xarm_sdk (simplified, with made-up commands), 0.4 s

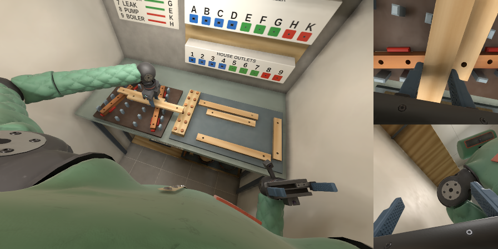R 270 -245 1220, -19 5 98, -39 91 -12, 110. L 601 379 960, 0 -1 -100, 100 -1 0, 41. Base. Camera 121 26 1630, 50 16 -85, 31 -95 0
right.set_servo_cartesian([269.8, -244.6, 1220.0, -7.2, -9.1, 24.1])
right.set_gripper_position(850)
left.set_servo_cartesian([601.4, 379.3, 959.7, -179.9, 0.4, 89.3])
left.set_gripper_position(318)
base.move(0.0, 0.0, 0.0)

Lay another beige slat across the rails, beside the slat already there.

right.set_servo_cartesian([269.9, -244.6, 1220.0, -7.0, -9.2, 24.1])
left.set_servo_cartesian([602.0, 492.8, 955.2, -179.9, 0.2, 89.3])
left.set_gripper_position(241)
